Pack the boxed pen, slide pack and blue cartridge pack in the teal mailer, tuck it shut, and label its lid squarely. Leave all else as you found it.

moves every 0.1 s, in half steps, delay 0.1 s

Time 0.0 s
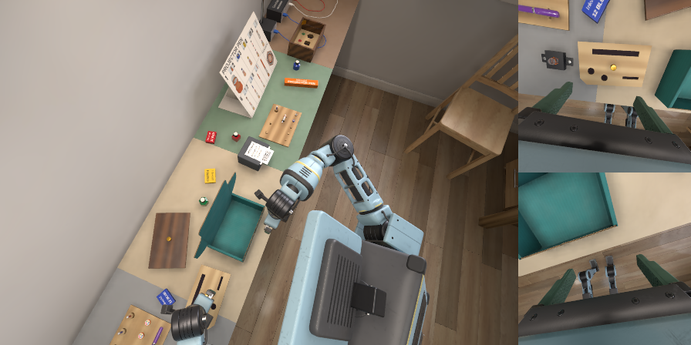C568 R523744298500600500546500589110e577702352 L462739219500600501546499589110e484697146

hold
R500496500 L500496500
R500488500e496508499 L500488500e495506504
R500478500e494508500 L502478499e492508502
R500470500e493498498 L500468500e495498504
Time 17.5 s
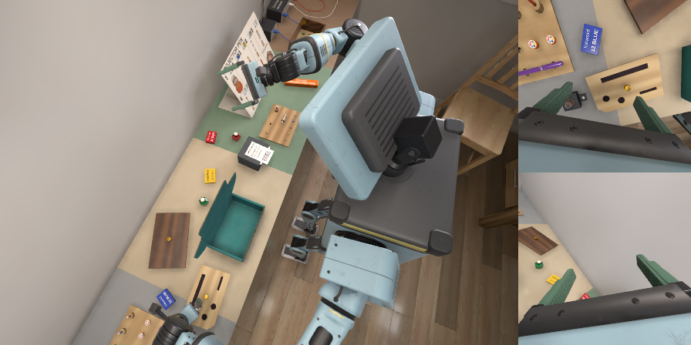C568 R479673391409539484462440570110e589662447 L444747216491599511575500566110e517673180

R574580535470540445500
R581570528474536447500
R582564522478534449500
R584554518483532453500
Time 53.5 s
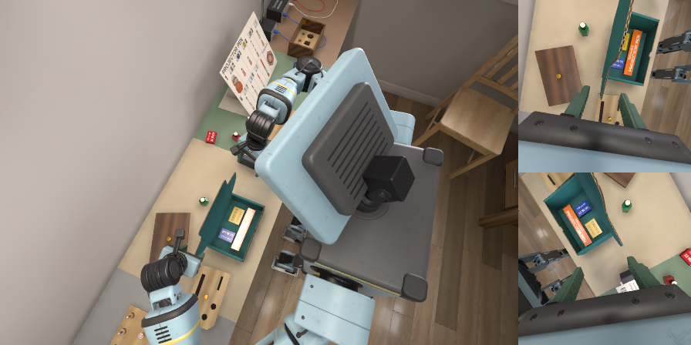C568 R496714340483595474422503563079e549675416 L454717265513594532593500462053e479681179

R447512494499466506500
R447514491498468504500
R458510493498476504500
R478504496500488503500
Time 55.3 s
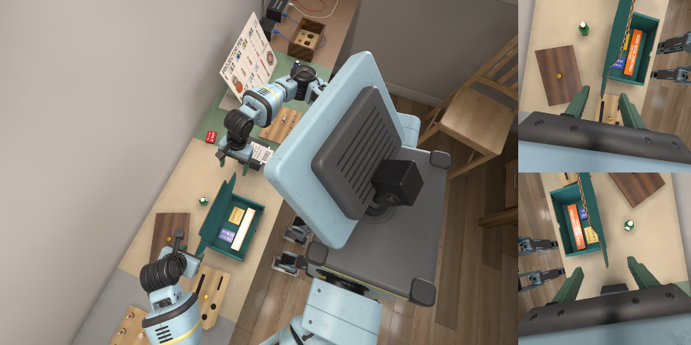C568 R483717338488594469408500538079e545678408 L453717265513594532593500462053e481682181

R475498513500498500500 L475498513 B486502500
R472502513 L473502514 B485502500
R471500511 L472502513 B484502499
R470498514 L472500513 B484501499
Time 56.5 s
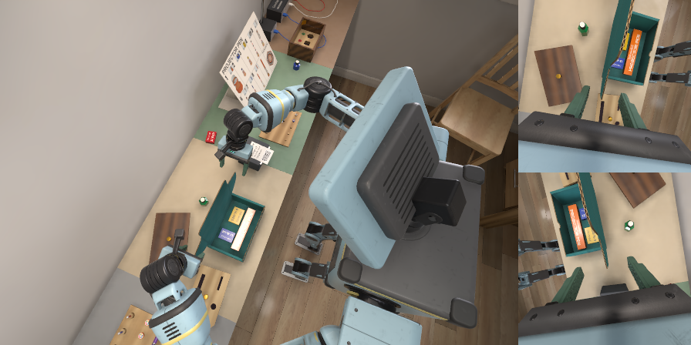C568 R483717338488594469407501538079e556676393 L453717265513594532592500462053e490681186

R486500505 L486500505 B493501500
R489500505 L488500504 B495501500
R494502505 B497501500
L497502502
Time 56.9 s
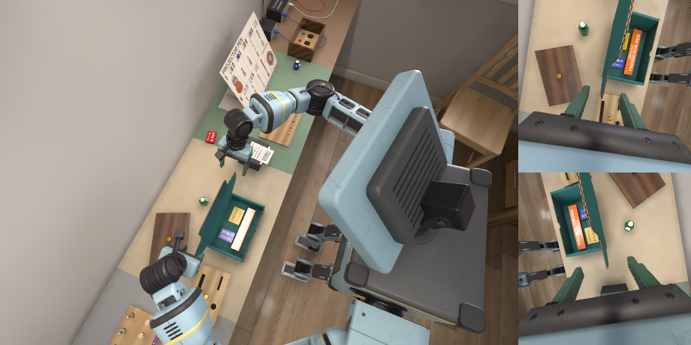C568 R483717338488594469407501538079e557676390 L453717265513594532592500462053e492681187

hold
hold
hold
hold
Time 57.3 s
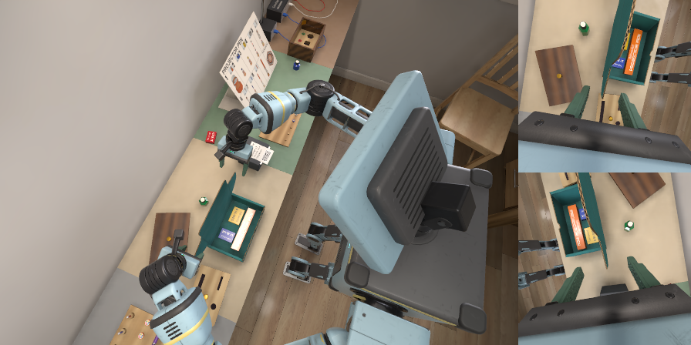C568 R483717338488594469407501538079e557676390 L453717265513594532592500462053e492681188

R500522493500500500461 L506520501500500500487
R498544487 L510540503500498500500
R497552485498500501500 L506544505
R493542487500500503500 L504536509
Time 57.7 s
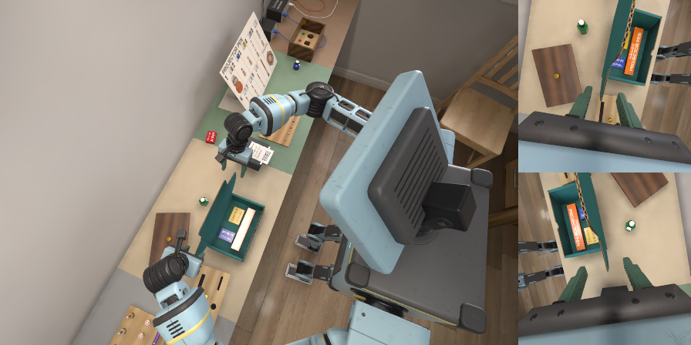C568 R483720337488594469407501538065e557679389 L454720265513594532592500462045e493683187

R495540486 L505534511
R496536488 L507532510
R497524492 L502520506
R498510497 L500508503
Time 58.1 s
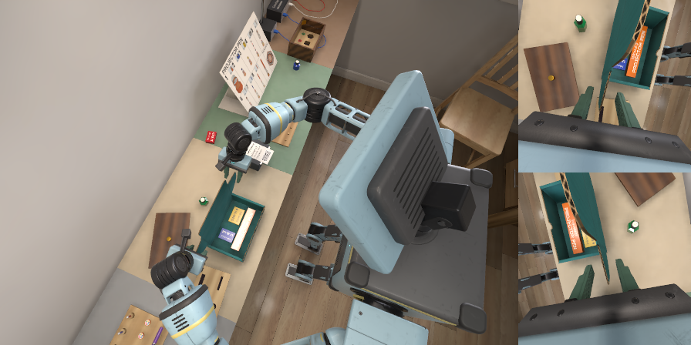C568 R482730334487594468407500538040e556684387 L455728267513594532593500462040e493687188

L500502500
hold
hold
hold
R500500500500500500497 L500500500500500500497
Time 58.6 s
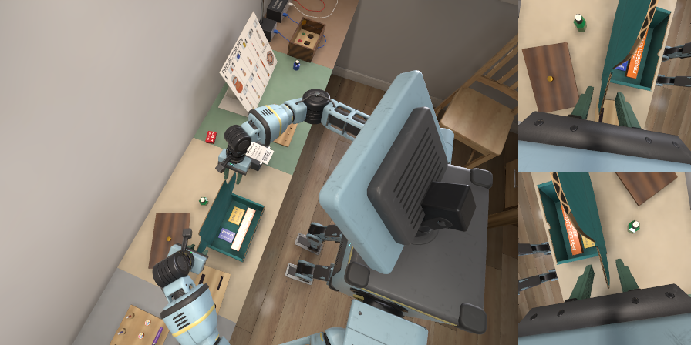C568 R481732333487594468407500538040e556684387 L455730268513594532593500463040e493687188

hold
R500500500500500500497 L500500500500500500497
L500500500500500500497
R500500500500500500497 L500500500500500500497
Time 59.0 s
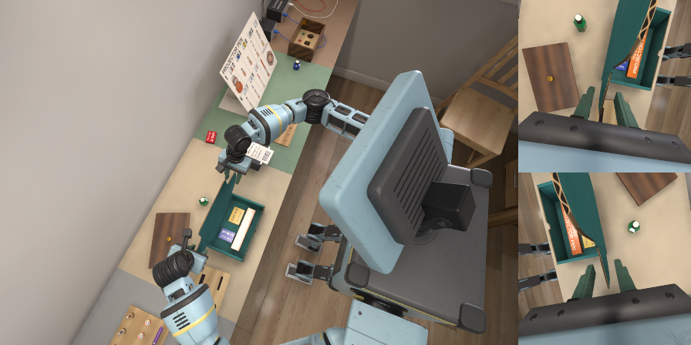C568 R481732333487594468407500538035e556684387 L455730268513594532593500463034e493687188

L500500500500500500497
R500500500500500500497 L500500500500500500497
L500500500500500500497
R500500500500500500497 L500500500500500500497
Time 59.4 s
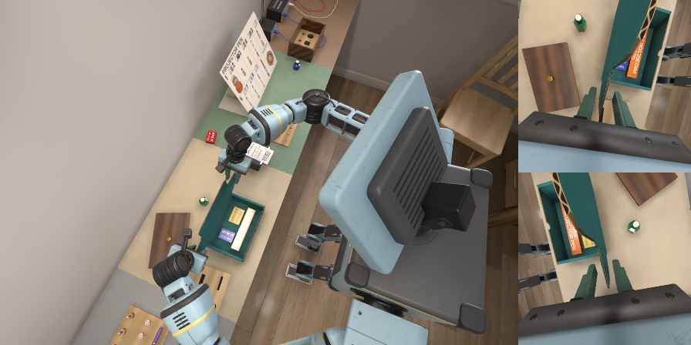C568 R481732333487594468407500538029e556684387 L455730268513594532593500463028e493687188

L500500500500500500497
R500500500500500500497 L500500500500500500497
L500500500500500500497
R500500500500500500497 L500500500500500500497
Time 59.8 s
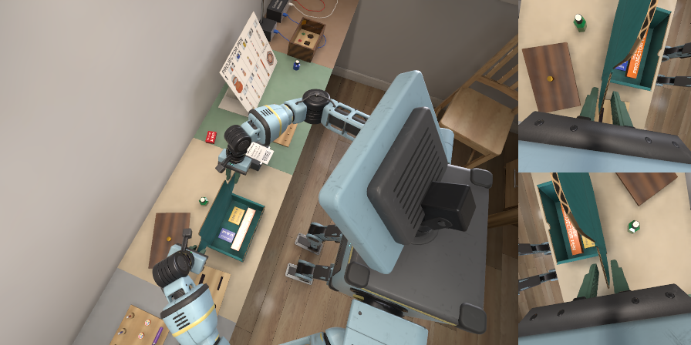C568 R481732333487594468407500538023e556684387 L455730268513594532593500463024e493687188

L500500500500500500497
R500500500500500500497 L500500500500500500497
L500500500500500500497
R500500500500500500497 L500500500500500500497
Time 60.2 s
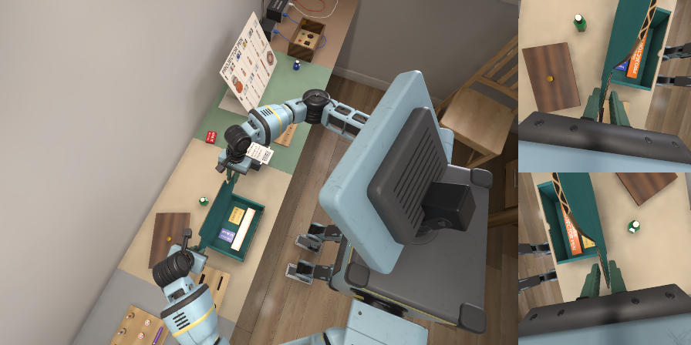C568 R481732333487594468407500538017e556684387 L455730268513594532593500463016e493687188

L500500500500500500497
R500500500500500500497 L500500500500500500497
L500500500500500500497
R500500500500500500497 L500500500500500500497
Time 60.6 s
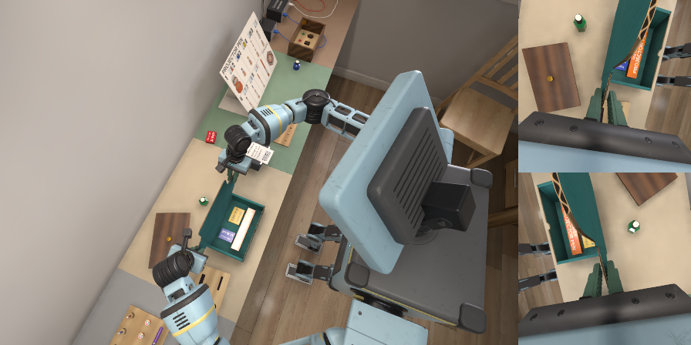C568 R481732333487594468407500538011e556684387 L455730268513594532593500463010e493687188

L500500500500500500497
R500500500500500500497
L500500500500500500497
hold
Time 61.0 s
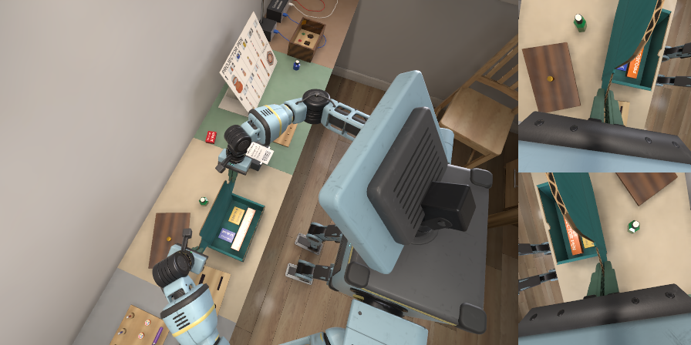C568 R482732333487594468407500538003e556684387 L455730268513594532593500463003e493687188

hold
R502500499500508500500 L504500499500492500500
R506500498500522500506 L508500497500478500500
R509500496500534500500 L510500497500468500506
